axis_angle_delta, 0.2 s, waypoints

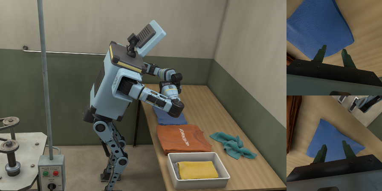R 357 -56 913, 7 5 -100, -73 69 -1, 50. L 494 69 912, 7 -6 -100, 70 72 0, 50. Base. Camera -202 -1791 1981, 19 86 -47, 98 -16 11

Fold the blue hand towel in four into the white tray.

right position: 0.6 1.7 -0.5; rotation: -0.01 0.11 -0.99 14.9; gripper: 5.0
left position: 2.3 -1.7 -0.4; rotation: -0.01 0.10 0.99 14.6; gripper: 5.0
base: 0.0 0.0 0.0
